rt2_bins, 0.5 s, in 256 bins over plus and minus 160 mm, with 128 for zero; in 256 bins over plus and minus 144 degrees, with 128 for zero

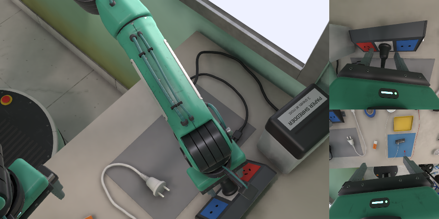R 679 -88 303, 0 0 -100, 0 -100 0, 110. L 860 226 56, 24 18 -96, -36 -90 -25, 62. Camera 910 -79 886, -28 39 -88, 81 59 1

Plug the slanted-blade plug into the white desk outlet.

0 129 127 128 128 128 128 0 126 126 139 128 128 128 112
